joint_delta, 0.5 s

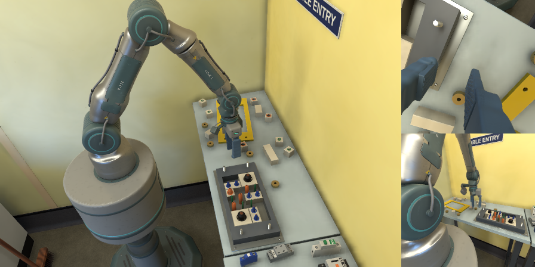R joints 14 29 122 -1 29 -5, 466 -113 89, 0 0 -100, 16 99 -1, 41. Torso joints 234. Base. Camera 40 -889 973, 27 69 -67, 89 -45 -11

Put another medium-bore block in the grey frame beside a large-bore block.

R419565427506504538500 B500500500
